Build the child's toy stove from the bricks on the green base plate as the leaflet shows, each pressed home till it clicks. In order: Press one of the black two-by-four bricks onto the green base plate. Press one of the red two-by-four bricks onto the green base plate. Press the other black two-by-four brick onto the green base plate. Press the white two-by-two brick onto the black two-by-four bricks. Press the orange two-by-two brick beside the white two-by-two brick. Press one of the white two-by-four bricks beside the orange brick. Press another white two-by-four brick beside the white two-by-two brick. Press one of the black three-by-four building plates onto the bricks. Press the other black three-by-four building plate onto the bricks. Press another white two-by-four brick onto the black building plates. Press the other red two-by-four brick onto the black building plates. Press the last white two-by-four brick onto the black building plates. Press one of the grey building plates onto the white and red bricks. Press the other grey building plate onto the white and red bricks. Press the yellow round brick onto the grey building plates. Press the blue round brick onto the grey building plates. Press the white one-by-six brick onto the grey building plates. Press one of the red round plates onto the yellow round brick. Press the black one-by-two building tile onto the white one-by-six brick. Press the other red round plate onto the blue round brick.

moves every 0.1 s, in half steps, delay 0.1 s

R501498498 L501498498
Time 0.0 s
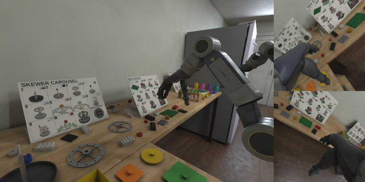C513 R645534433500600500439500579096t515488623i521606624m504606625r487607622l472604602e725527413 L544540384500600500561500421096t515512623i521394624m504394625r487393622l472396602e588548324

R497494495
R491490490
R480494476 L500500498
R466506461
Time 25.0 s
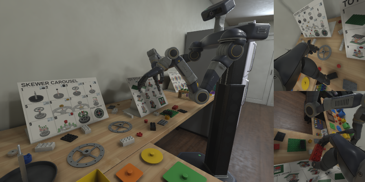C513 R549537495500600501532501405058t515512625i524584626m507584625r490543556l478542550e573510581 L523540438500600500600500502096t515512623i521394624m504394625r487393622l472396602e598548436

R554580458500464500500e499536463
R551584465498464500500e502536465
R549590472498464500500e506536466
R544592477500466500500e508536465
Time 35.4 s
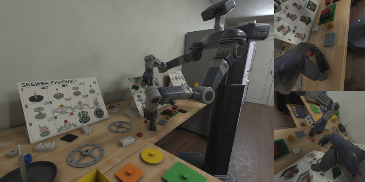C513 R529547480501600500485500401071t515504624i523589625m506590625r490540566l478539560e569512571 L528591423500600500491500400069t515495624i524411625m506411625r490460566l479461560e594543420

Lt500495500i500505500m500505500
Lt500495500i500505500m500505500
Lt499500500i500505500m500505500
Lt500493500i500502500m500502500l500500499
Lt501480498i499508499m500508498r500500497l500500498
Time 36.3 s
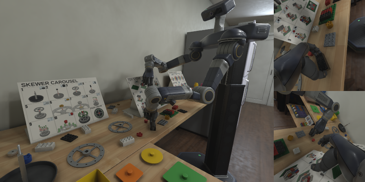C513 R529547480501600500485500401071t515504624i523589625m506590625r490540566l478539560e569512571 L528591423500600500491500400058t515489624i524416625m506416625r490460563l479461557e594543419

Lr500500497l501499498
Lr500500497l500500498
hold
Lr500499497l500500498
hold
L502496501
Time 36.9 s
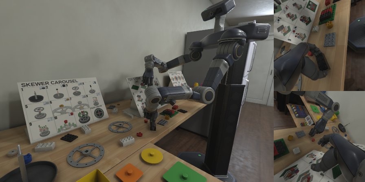C513 R529547480501600500485500401071t515504624i523589625m506590625r490540566l478539560e569512571 L528591423500600500491500400058t516489624i524416625m507416625r491460559l479461553e594543419

Lr499499499l500499499
hold
hold
L505484503r500499499l500499499
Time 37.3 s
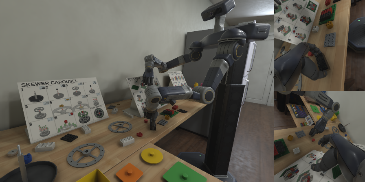C513 R529547480501600500485500401071t515504624i523589625m506590625r490540566l478539560e569512571 L528590423500600500491500400058t516489624i524416625m507416625r490459557l479459552e594543420

L505468505500498500500
L512460516500492500500
L522462530500486500500r500498499
L534468547500478500500
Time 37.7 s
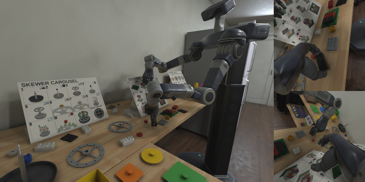C513 R529547480501600500485500401071t515504624i523589625m506590625r490540566l478539560e569512571 L530584426500600500495500400058t516489624i524416625m507416625r490458556l478459551e596544420

L546474561500472500500
L554480569500468500500
L558486577500466498500
L558488579500466498500
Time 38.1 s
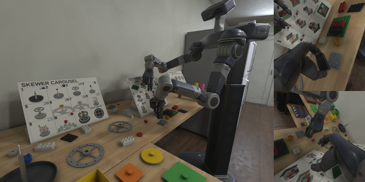C513 R529547480501600500485500401071t515504624i523589625m506590625r490540566l478539560e569512571 L540579440500600499518499402058t516489624i524416625m507416625r490457556l478458551e608552429

L558490579502466500500
L558492581502468500500
L558494581500468500500
L558496581500468500500
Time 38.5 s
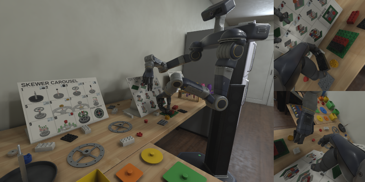C513 R529547480501600500485500401071t515504624i523589625m506590625r490540566l478539560e569512571 L553577458500600499542499409058t516489624i524416625m507416625r490457556l478458551e627558437

L560498580502468500500
L560500580502468500500
L558502579500468500500
L552508570500470500500
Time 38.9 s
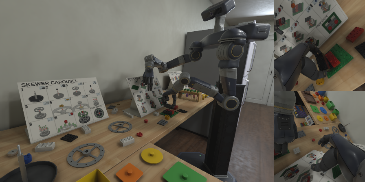C513 R529547480501600500485500401071t515504624i523589625m506590625r490540566l478539560e569512571 L566577476501600500563499423058t516489624i524416625m507416625r490457556l478458551e646558439

L543516558502476500500
L529520536502484500500
L517520519
L508512506500498500500
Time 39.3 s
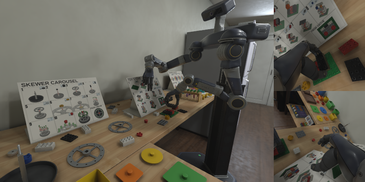C513 R529547480501600500485500401071t515504624i523589625m506590625r490540566l478539560e569512571 L574580487501600500575499434058t516489624i524416625m507416625r490457556l478458551e656556437

L502504501
hold
hold
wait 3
L500500498
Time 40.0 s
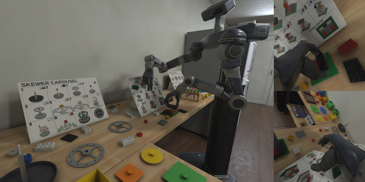C513 R529547480501600500485500401071t515504624i523589625m506590625r490540566l478539560e569512571 L574581487501600500575499434058t516489624i524416625m507416625r490457556l478458551e657555436

hold
Lt504466492m499518496
hold
hold
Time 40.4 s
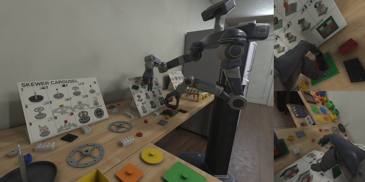C513 R529547480501600500485500401071t515504624i523589625m506590625r490540566l478539560e569512571 L574581487501600500575499434058t516489624i524416625m506416625r490457556l478458551e657555437

L501502498
L501504498
L501512498
L502522500
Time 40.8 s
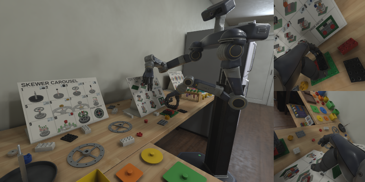C513 R529547480501600500485500401071t515504624i523589625m506590625r490540566l478539560e569512571 L574582487501600500575499434058t517489624i524416625m506417625r490457556l478458551e658555437

L502524500t501466493i498519498
L502522500
L500514498
L499504496
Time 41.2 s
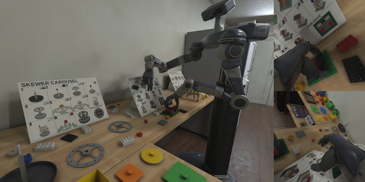C513 R529547480501600500485500401071t515504624i523589625m506590625r490540566l478539560e569512571 L574587486501600500575499434058t517489624i524416625m506417625r490457556l478458551e659555437

L500502498
hold
L502502500
L502504500
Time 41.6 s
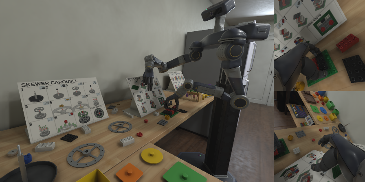C513 R529547480501600500485500401071t515504624i523589625m506590625r490540566l478539560e569512571 L573588486501600500575499434058t517489624i524417625m506417625r490457556l478458551e660555437

L502510500t501465492i499518498
L502514500
L502518500
L502522500
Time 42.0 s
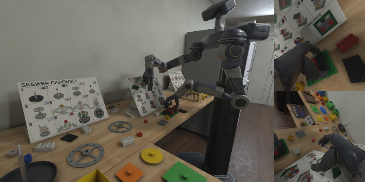C513 R530547480500600500485500401071t515504624i523589625m506590625r490540566l478539560e569512571 L573588486500600500575500434058t516490624i524417625m506417625r490457556l478458551e660554437

L504526499
L504530499
hold
hold
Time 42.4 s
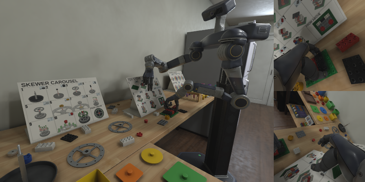C513 R529547480500600500485500401071t515504624i523589625m506590625r490540566l478539560e569512571 L573590486500600501575501434058t516491624i524418625m506419624r490457556l478458551e660554437

L504512499500500498500
L502500500500500500500
L502494500
L502492501
L504492501
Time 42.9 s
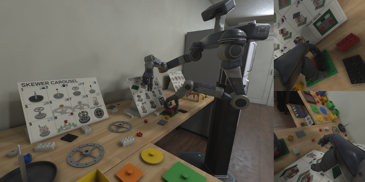C513 R529547480501600500485500401071t515504624i523589625m506590625r490540566l478539560e569512571 L573589486500600501575500434058t516490624i524418625m506418625r490457556l478458551e660554437

hold
L502498500
hold
hold
hold
